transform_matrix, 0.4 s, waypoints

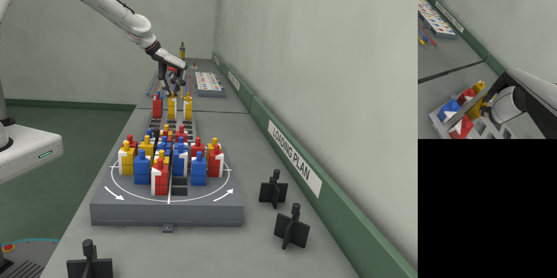R 357 625 149, 4 6 -100, 71 70 6, 0, tips 21 49 177, 24 78 179, 9 61 95, -14 58 85, -30 58 76. Camera 907 -492 443, -29 88 -37, 94 34 7
matrix: -0.703 0.711 0.036 0.357 0.711 0.700 0.056 0.625 0.015 0.065 -0.998 0.149; gripper: 0.000; thumb: 0.021 0.049 0.177; index: 0.024 0.078 0.179; middle: 0.009 0.061 0.095; ring: -0.014 0.058 0.085; little: -0.030 0.058 0.076

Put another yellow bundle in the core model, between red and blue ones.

matrix: -0.703 0.711 0.035 0.365 0.711 0.701 0.053 0.612 0.013 0.062 -0.998 0.221; thumb: 0.024 0.066 0.172; index: 0.026 0.061 0.173; middle: 0.009 0.062 0.090; ring: -0.015 0.059 0.081; little: -0.030 0.059 0.072
